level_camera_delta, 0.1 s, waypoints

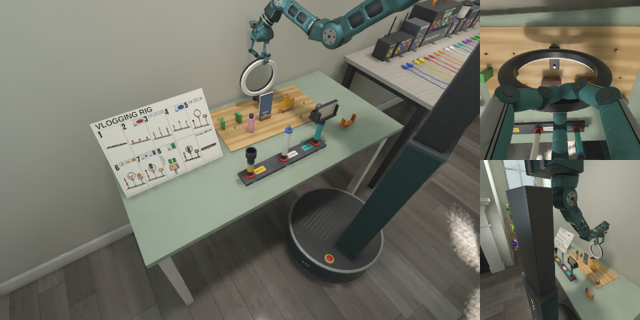R 95 584 1117, 0 100 0, 100 0 -3, 11, tips 0 -5 145, 6 4 148, -25 14 152. Base. Camera 846, 0 76 65, 100 0 0

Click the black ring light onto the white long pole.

R501484499499500499522t500521483i466480461m549472456 B500500500
